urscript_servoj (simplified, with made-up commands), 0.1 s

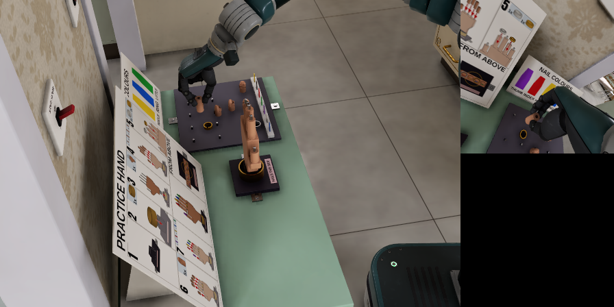R joints 97 36 -96 86 65 -65 56, 678 -109 119, 1 0 -100, 100 1 1, 8, tips 15 35 124, 24 58 126, 6 57 125, -9 40 58, -21 40 53. Torso joints 597. Base. Camera 527 902 905, 6 -72 -69, -100 -3 -6
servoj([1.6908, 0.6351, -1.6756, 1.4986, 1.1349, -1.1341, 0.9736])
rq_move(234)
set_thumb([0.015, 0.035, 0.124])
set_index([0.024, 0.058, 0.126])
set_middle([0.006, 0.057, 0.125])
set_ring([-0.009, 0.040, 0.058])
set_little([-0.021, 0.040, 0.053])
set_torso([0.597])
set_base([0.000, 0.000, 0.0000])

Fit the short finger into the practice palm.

servoj([1.7690, 0.6242, -1.6500, 1.5725, 1.1851, -1.2362, 1.0125])
rq_move(255)
set_thumb([0.016, 0.047, 0.120])
set_index([0.022, 0.051, 0.123])
set_middle([0.005, 0.052, 0.123])
set_ring([-0.009, 0.041, 0.057])
set_little([-0.021, 0.041, 0.052])
set_torso([0.595])
